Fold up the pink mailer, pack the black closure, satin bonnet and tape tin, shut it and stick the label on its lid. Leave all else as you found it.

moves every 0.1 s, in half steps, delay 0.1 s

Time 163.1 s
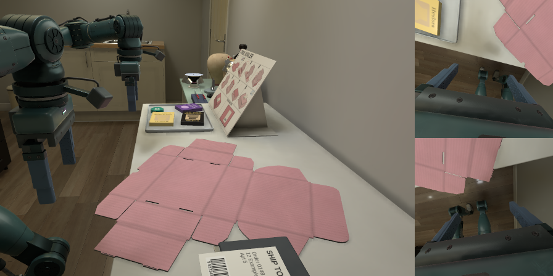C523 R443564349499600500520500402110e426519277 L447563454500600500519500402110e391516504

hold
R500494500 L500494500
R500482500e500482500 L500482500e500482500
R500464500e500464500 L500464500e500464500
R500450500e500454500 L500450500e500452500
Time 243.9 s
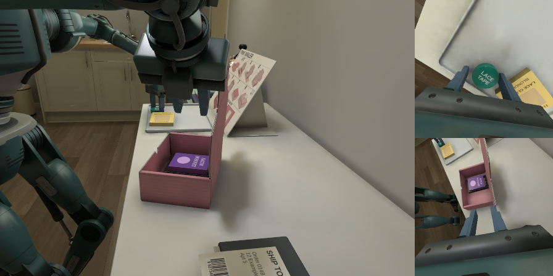C523 R497534359506577564599504487030e419495318 L448595542500600500560500420063e382511565

L500500500500500500497
hold
L500500500500500500497
hold
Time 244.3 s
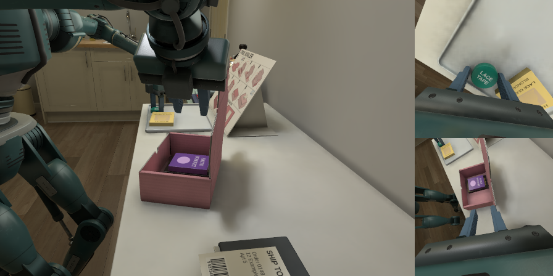C523 R497534359506577564599504487030e419495318 L448595542500600500560500420057e382511565

L500500500500500500497
hold
L500500500500500500497
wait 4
L500484500
L502464499
L507426486500502500500
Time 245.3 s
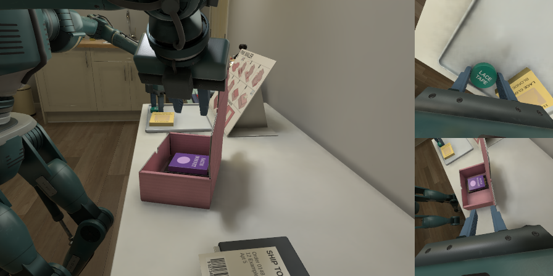C523 R497534359506577564599504487030e419495318 L448594542500600500560500420055e382511565

L516400467500506500500
L534418430500514500500
L552456396500522500500
L565478377501526502500
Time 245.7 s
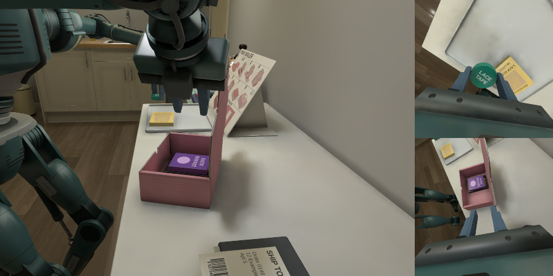C523 R496534359506577564599504487030e419495318 L451577535500600500557500418055e383511565

L565484374500526500500
L563484372500526500500
L562484374500526500500e631462440
L563484372499528498500
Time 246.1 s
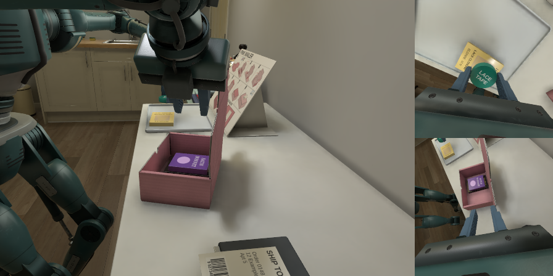C523 R497534359506577564599504487030e419495318 L464574509500600500540501409055e410504559

L563482375499526498500
L559484373498526501500
L558486372500526500500
L554490370499526498500
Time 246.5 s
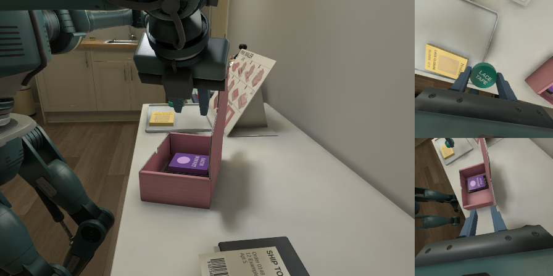C523 R497534359506577564599504487030e419496318 L477570483499600500522501402055e436498542

L547494366499526498500e574492390
L538498365499526498500e564496382
L534502363499528498500e553502379
L530504362499526498500e542514375
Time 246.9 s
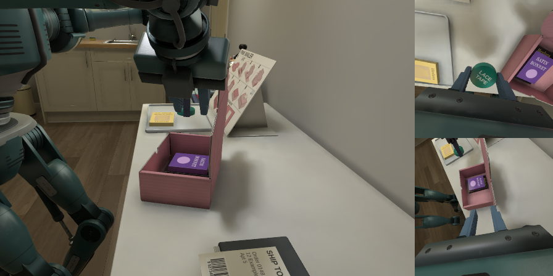C523 R497534359506577564599504487030e419495318 L487569455500600500504500400055e452496519

L527504361500524500500e531518369
L514508362500516500500e518518369
L504510371499508498500e508518376
L500508418e501512422
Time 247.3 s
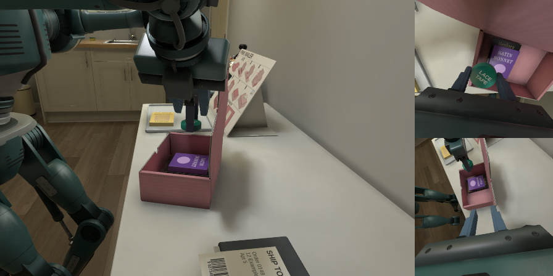C523 R497534359506577564599504487030e419495318 L492570426499600501487500401055e459500492

L500504470
hold
L501500504
hold
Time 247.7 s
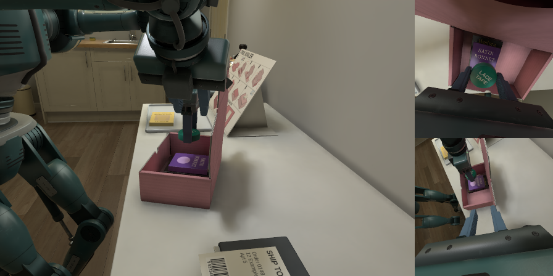C523 R497534359506577564599504487030e419495318 L492571416500600500486500401055e459501482

hold
L506524500
L508550501
L506566500
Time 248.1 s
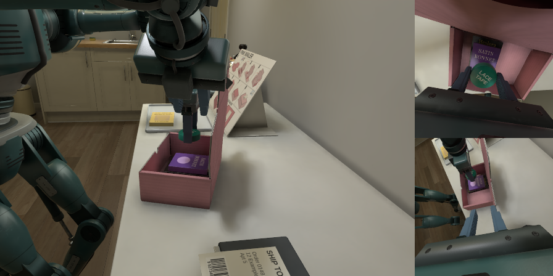C523 R497534359506577564599504487030e419495318 L492572416500600500486500401055e459502482

L503562500
L501550502
L500534500500500500511
L500516500
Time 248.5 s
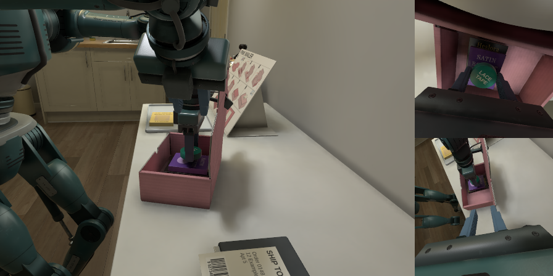C523 R497534359506577564599504487030e419495318 L493584416500600500486500401055e459510480

hold
hold
hold
hold
L500470500e501478504
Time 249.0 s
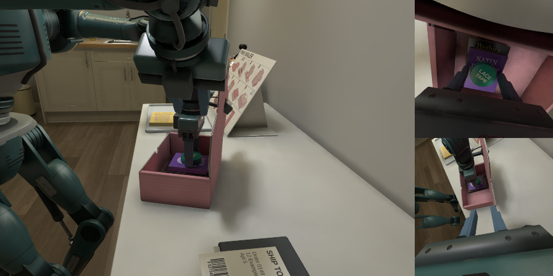C523 R497534359506577564599504487030e419495318 L493587416500600500486500401066e459511480

L494440500498498501496e503462513
Re500498500 L464420505494490511500e502454538
L428416512484480522493e501458568
L417418520475468535500
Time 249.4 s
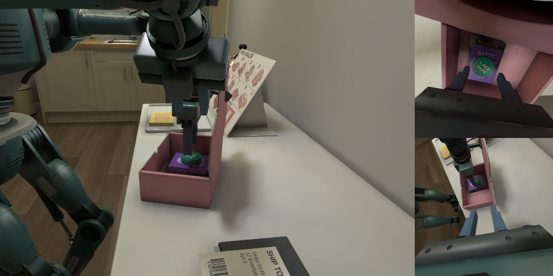C523 R497534359506577564599504487030e419495318 L490577416497600498489498401062e459505483

L426424528467458545496
L459432547464454550500
L490436565463454551497
L515438580464454553500
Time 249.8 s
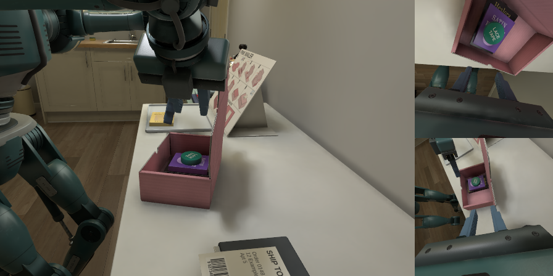C523 R497534359506577564599504487030e419496318 L477563420477595477514480403053e457503504

L529440584463454551496
L534440582464454550500e461524583
R503502500 L542440575464454550496e462518568
R515516508 L556444555466454549500e473528539
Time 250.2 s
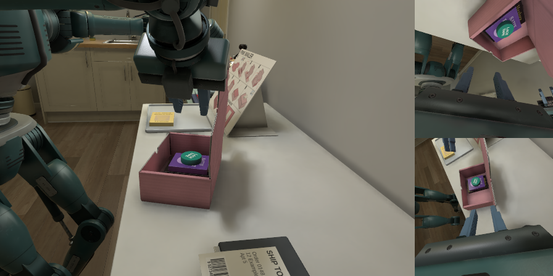C523 R497534359506577564599504487030e419495318 L481548439459569440558469425046e450509524

R532532515500500497500 L570450529466454549496e489546509
R540540518 L589454499464454550500e506556476
R536540516500502500500 L602460477463456549496e516566449
R523524511500502500500 L611460463463454549500e523562432
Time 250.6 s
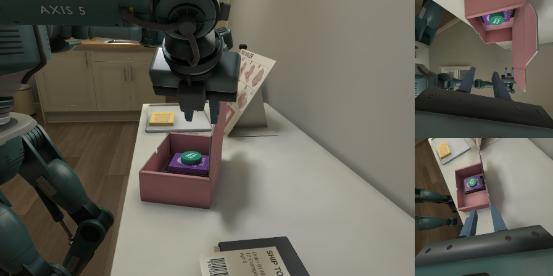C523 R502540361506577564599503487030e423498322 L495537446465536413588480457038e447517527

L607464461467456545500e520552429
L570478473480472528500
L529492488492488512500
hold
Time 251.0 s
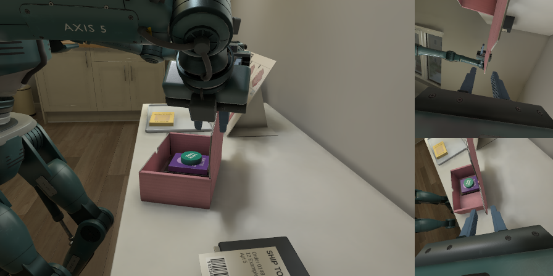C523 R505543363507577564599503486030e426500325 L515530440484509402599501484034e451527514

L499500498
hold
R501504502500500500497 L498500494500500500496
R503520516 L496502474e501512489
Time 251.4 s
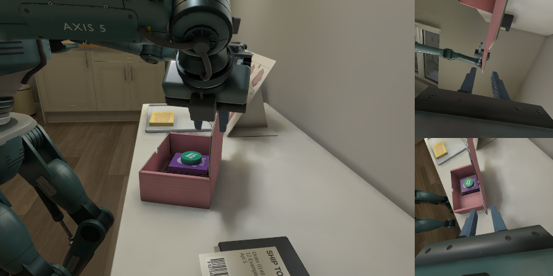C523 R505543363507577564599503486030e426499325 L516530440486507401599503486034e451527514

R505538530500500500494 L495502451500500500496e502522475
R505548539 L492504440e502528466
R505546536500500500476 L492504443500500500474e502522469
R503528524 L495502464
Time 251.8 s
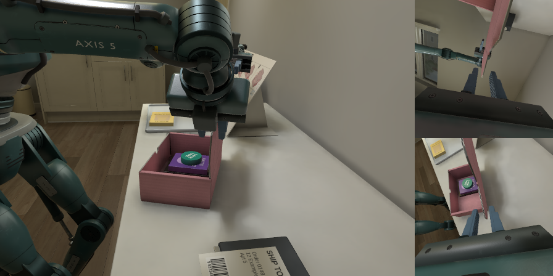C523 R505549368507577564599503486024e427502326 L515530432486507401599503486026e452531510

hold
L500500500
L497500500499500493500
L489502502497500466500
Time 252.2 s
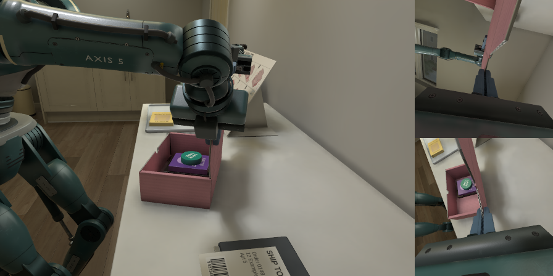C523 R506553371507577564599503486002e428504327 L514531427486507401599503486002e452532508

L479506503491500436500
L473510505488500420500
L471516504488500414500
L474520504488502414500
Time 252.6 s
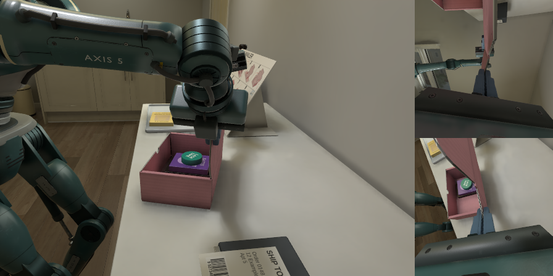C523 R506553371507577563599502486002e427504327 L511531428489506401593466488002e449537512

L479524503488502414500
L481528503488502414500e477534507
L486532502488502414500e479532503
L489534502488502414500
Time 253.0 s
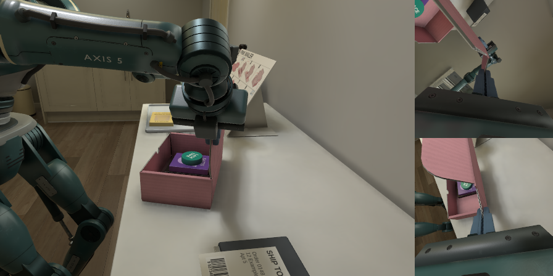C523 R506553371507577563599502486002e427504327 L506534428492504400556418493002e443545514

L493534501488500417500
L497536500488500417500
L502536499490500416500
L506536498490500416500
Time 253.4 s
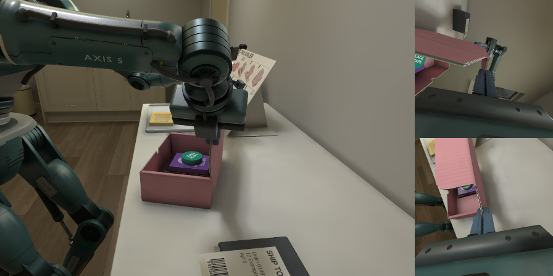C523 R506553371507577563599502486002e427504327 L504540429494499400499400501002e440552512

L509536498490500416500
L514532498490500419500e508502469
L516530497491500423500
L511522498495500451500
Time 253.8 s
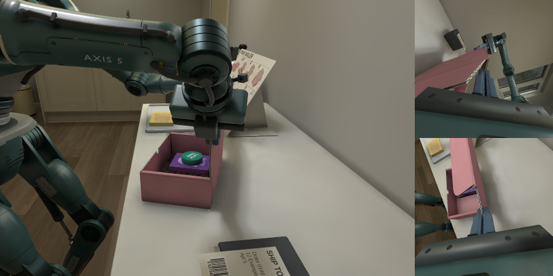C523 R506553371507577563599502486002e427504327 L506546428492495400442419509002e439555506

L502512499499500487500
L493498501507500539500
L484484503513500584500
L484474503517500607500e494490545
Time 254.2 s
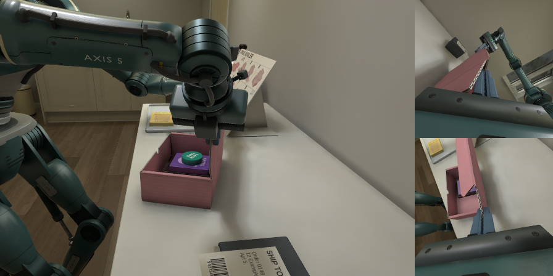C523 R506553371507577563599502486002e427504327 L507547428492495400433426509002e440555504

L489470502517502613500e503478543
L496468501517502613500e511468533
L503470500516500606520e516466524
L503484500511500570500
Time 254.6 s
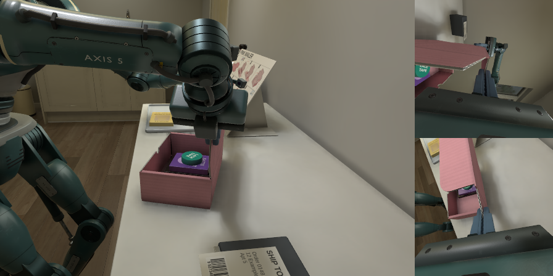C523 R506553371507577563599503486002e428504327 L504540429493500400503400500002e440551512

hold
L500498500
L500498506500502497506
L503498534504510483500
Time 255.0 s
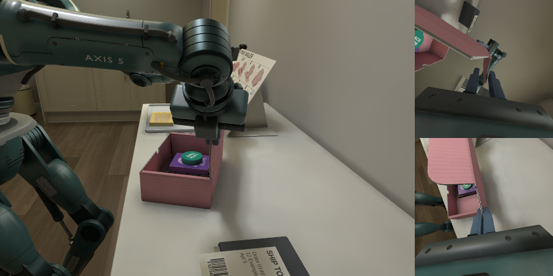C523 R506553371507577563599503486002e428504327 L505538429493503400533406495022e441548514

L509498561507518462500
L512500562512530438500
L510504542516540419500
L511502528518546412500
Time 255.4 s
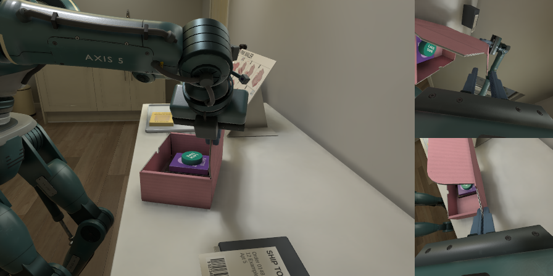C523 R506553371507577563599503486002e428504327 L506538438483511402508401488028e445543514

L514504528519546409500
L516504531519546409500
L519506531519546409503e522434486
L523510523519546409500e512448495
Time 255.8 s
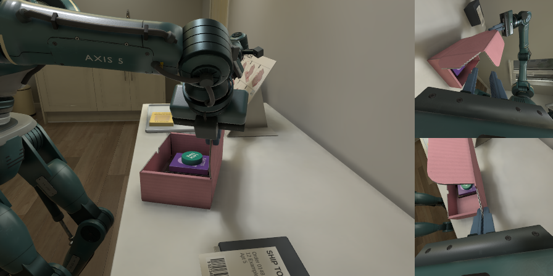C523 R506553371507577563599503486002e428504327 L509539444468540414442420484028e454528506

L525514516519546409500e505464506
L528518505519546409500e499484508
L530524495518542415496e496498514
L518534478511526445500
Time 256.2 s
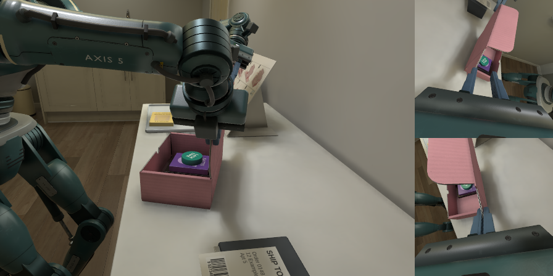C523 R506553371507577563599503486002e428504327 L514541448479569431404474503031e456520506

L502544466504510478497
L494548460
L493544461500500500476
L494528476
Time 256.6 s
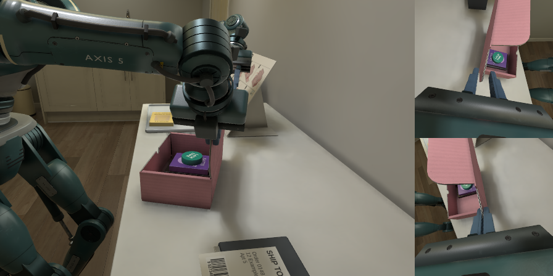C523 R506553371507577563599503486002e428504327 L516548443489577437401498514024e455524506

hold
L500500500
hold
hold
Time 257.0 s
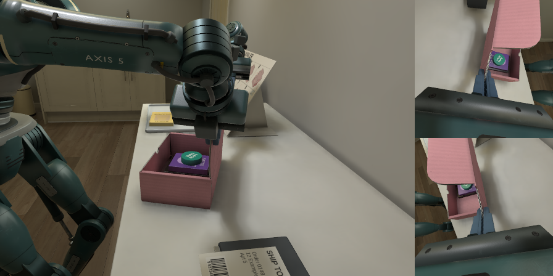C523 R506553371507577563599503486002e428504327 L515553439489577437401498514002e455526505

hold
hold
L498500501
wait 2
R493500501499522496500 L491502502500476497500
R486500502499546493500 L484502503500454494500
R477500504498558491500 L479504503499442493500
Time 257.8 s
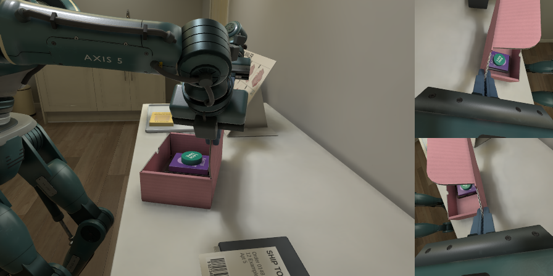C523 R506553371511577563598502481002e426503325 L515553439494577436400499508002e454527508

R478502506499560493500 L479506500498440494500
R480502507501558492500e449458463 L480506499498442494500
R481504509501556492500e462442481 L480508499498444494500
R485502510502546493500e482436500 L485508498496452495500
